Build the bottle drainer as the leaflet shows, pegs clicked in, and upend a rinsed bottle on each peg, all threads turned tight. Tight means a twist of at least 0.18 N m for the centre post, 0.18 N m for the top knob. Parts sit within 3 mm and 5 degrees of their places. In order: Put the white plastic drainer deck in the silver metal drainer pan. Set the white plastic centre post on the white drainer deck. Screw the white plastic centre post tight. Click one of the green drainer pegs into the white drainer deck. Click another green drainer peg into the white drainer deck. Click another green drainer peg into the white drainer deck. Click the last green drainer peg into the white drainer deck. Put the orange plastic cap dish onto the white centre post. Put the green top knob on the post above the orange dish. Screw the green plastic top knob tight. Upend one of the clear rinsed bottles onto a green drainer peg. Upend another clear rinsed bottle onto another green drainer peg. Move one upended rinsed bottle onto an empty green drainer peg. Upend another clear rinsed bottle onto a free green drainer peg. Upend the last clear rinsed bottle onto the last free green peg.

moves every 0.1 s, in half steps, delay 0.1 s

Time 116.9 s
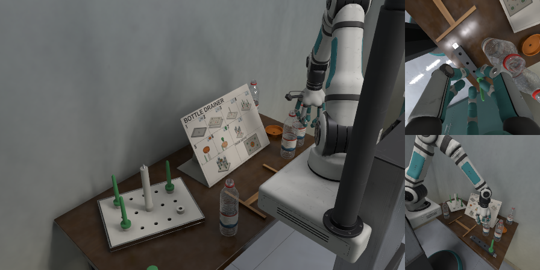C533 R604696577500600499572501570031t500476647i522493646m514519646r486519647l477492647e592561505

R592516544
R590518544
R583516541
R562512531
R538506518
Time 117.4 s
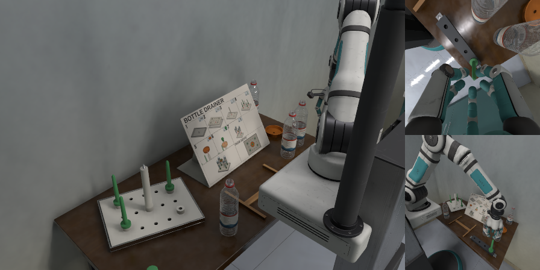C533 R628701589499600499573501568031t500476647i522493646m514519646r486519647l477492647e604570516

R517502508
hold
R500496498
hold
R500498498
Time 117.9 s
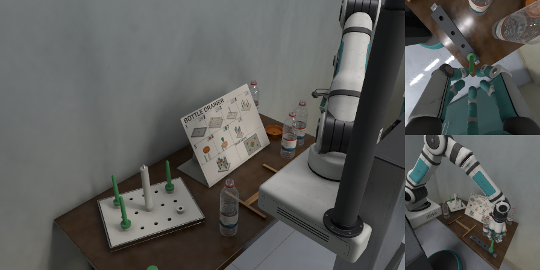C533 R631702591500600500573500568031t500476647i522493646m514519646r486519647l477492647e606573518

hold
R498498496
R496498496
hold
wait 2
R499514494
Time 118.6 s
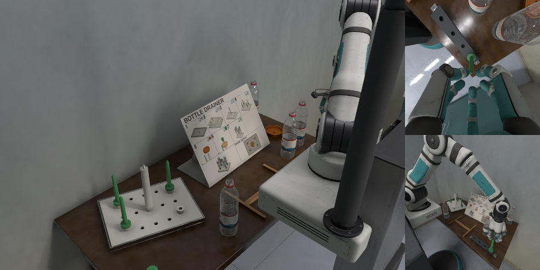C533 R631702591500600500573500568031t500476647i522493646m514519646r486519647l477492647e606573518

R499532490
R499552492
R500562496
R500554498
R500540498
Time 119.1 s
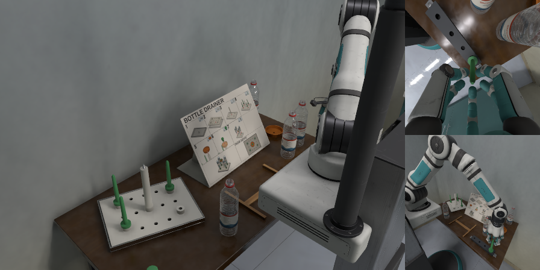C533 R631713590500600500573500568031t500476647i522493646m514519646r486519647l477492647e608578523

R500520498
hold
hold
Rt500502500i499500500m499499500r501498500l502501500
Rt500505500i496501500m498496500r503496500l505502500
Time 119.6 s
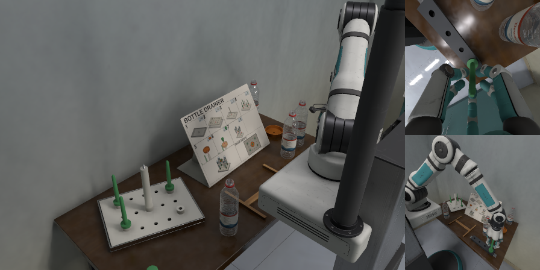C533 R631719590500600500573500568031t500476647i522493646m514519646r486519647l477492647e609581525

Rr503496500l505502500
Rt500505500i495502500m497496500r503496500l506502500
Rt500505500i495502500m497496500r503495500l506502500
Rt500505500i495502500m497496500r503495500l506502500
Rt500505500i495502500m497496500r503495500l506502499
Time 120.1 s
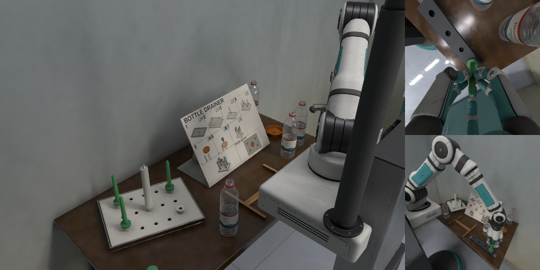C533 R631719590500600500573500568018t500484647i517495647m510514647r490514647l484495647e609581525

Rt500505500i495502500m497496500r504495499l506502499
Rt500505500i495501500m497496500r504495500l506502500
Rt500501499i498500499m499498499r502498499l502501499
Rt500505496i492502495m495494495r505493495l508502495
Rt500509494i487504491m492489491r508488490l513504490
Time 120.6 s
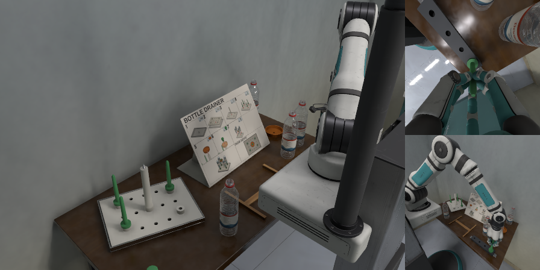C533 R631718590500600500573500568011t500487647i513496648m509511648r492511648l488496648e609581525

Rt500511493i484505490m490487490r510486489l516505489
Rm491488491r509487490l515505490
Ri485505491r509488491
hold
hold
R500482496
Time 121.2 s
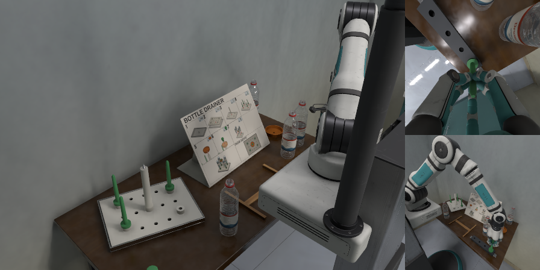C533 R631719590500600500573500568008t500488646i512496646m508510646r493509646l489496646e609581525

R500462496
R500446498
R496442496
R478454486500492500500
R457468475500486500500
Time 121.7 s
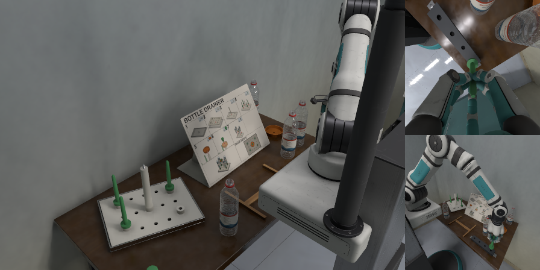C533 R630707590500600500572500569008t500488646i512496646m508510646r493509646l489496646e607575520

R433476461498484500500
R416480451500484500500
R409484448500486500500
R407488446500486500500
R407490446498486500500
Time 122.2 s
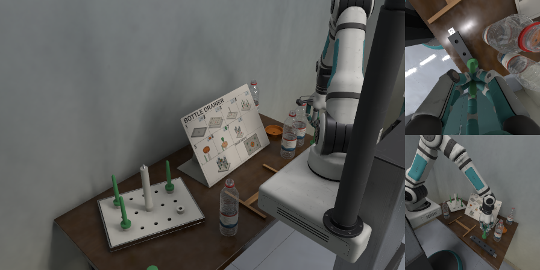C533 R610702578501600500562499579008t500488646i512496646m508510646r493509646l489496646e597565511

R409490448498488502500
R409490448500488502500
R409492446500488500500
R409492446498488500500
R409492448498488502500
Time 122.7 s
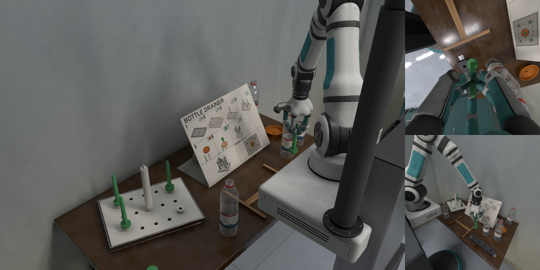C533 R584700564501600500552499586008t500488646i512496646m508510646r493509646l489496646e586558501

R409494448500486502500
R409494448500486502500
R409494446498486502500t500510495m492488492r508487491
R411494448498486502500
R412494450500486502500
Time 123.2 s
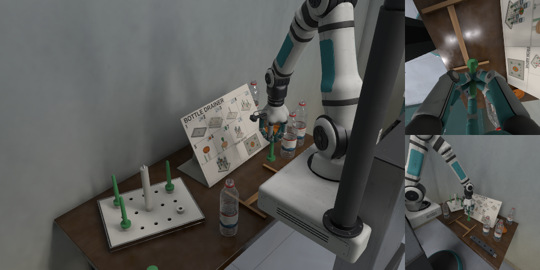C533 R558699549501600500540500592008t500488646i512496646m508510646r493509646l489496646e577554492

R409494448500484502500
R409494448498482502500
R409494448498480502500
R409494448500476502500
R411494448500472502500
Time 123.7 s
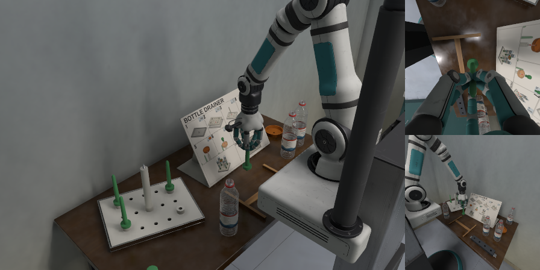C533 R533697535501600500524500597008t500488646i512496646m508510646r493509646l489496646e569553485

R414496450498468502500
R418496451498466502500
R426496456498464502500
R435496461498464502500
R444496466498462500500
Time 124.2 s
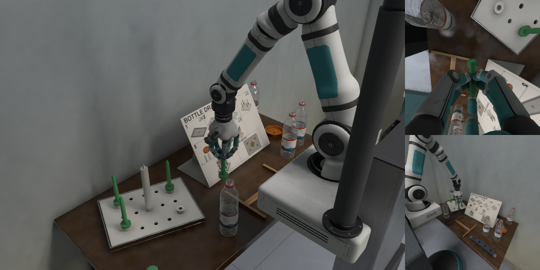C533 R510697521501600500492500600008t500488646i512496646m508510646r493509646l489496646e561554481

R448496470498462500500
R446496468500464502500
R442496467500464502500
R436494465498462502500
R429494464498462502500
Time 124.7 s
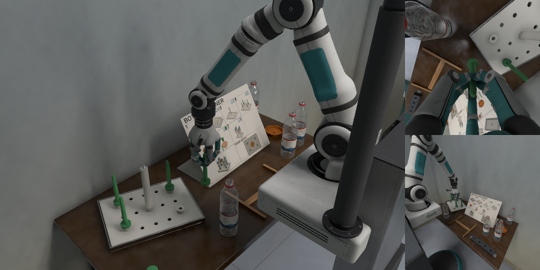C533 R492696511501600500454500589008t500488646i512496646m508510646r493509646l489496646e551557478

R423494463500464502500
R423496461500468500500
R438496469498478500500
R461496480498486502500
R483496490
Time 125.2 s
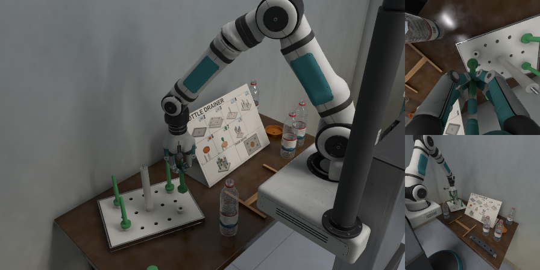C533 R474695502501600500434500575008t500488646i512496646m508510646r493509646l489496646e543561476

hold
R504498500500500500500t500510494i484504490m493489492
hold
R502500500
R502512500
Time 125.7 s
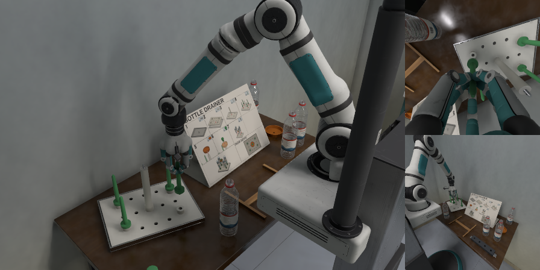C533 R473695501500600500433500574008t500488646i512496646m508510646r493509646l489496646e542562476

R504528498
R504542496500498500500
R503550494
R502548496
R504542500
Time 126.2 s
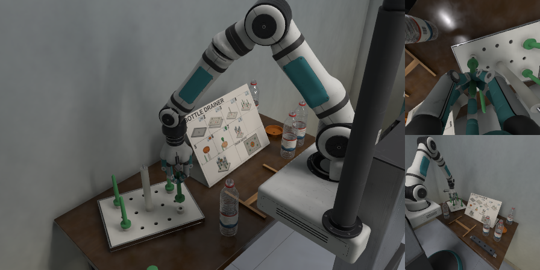C533 R473706500501600500432501573008t500488646i512496646m508510646r493509646l489496646e536565478

R504534500
R504524500
R504522500
R504522500
R506524499
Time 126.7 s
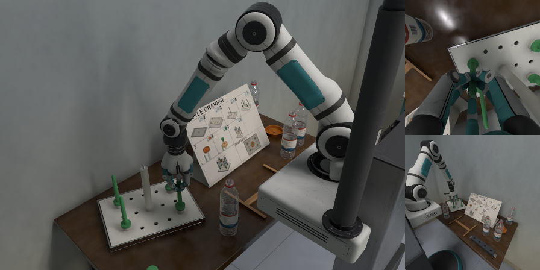C533 R473714500500600500432500573008t500488646i512496646m508510646r493509646l489496646e531570479

R508526499
hold
Ri486505491m491488492r509488491
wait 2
R504506500
R502498500t500507496i489503494m493491494r507490493l511504493
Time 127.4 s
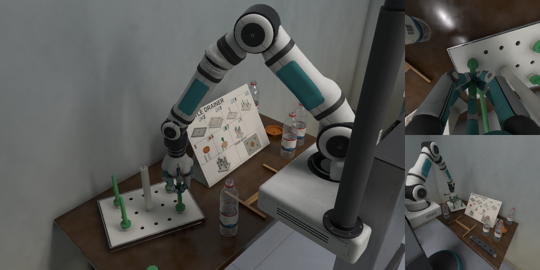C533 R473715500500600500432500573008t500489646i512496646m507510646r493510646l489497646e530571480

R502498500t500503499i496501498m498497498r503496498l504501498
R502498500t500499500i500500499m500500499r500500499l500500499
Ri501500500m500501500r500501500l499500500
Rm500501500
Rt500499500i501500500m501501500r500501500
Rt500497500i503499500m502502500r498502500l498499500
Rt500492500i507498500m505506500r495506500l492497500
Rt500491500i508497501m505507501r495508500l489496500
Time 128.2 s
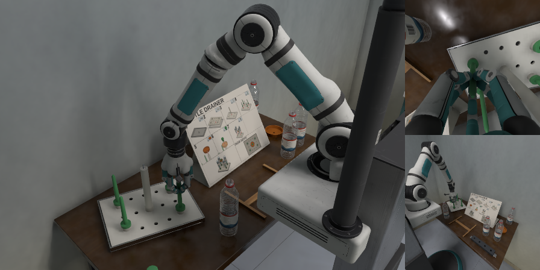C533 R473715500501600500432500573013t500486646i515496646m509513646r491512647l487496646e530571480

Ri506498500m504505500r496506500l492497500
Rt500497500i503499500m502502500l496499500
hold
R504496500
R504486500
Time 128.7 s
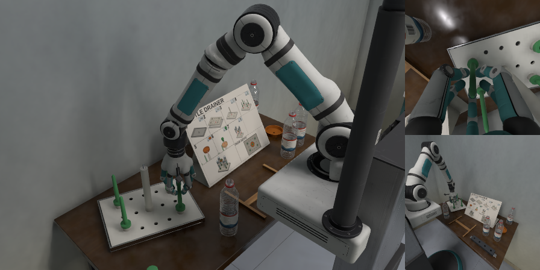C533 R473715500501600500432500573030t500477646i522493646m514518646r486519646l478493646e530571480

R502470502
R502450502
R504432500t500497500i503499500m501502500r499502500l498499500
R504420500t500494500i506498500m503505500r496505500l494498500
R504414500t500491500i509497500m505508500r495507500l491497500
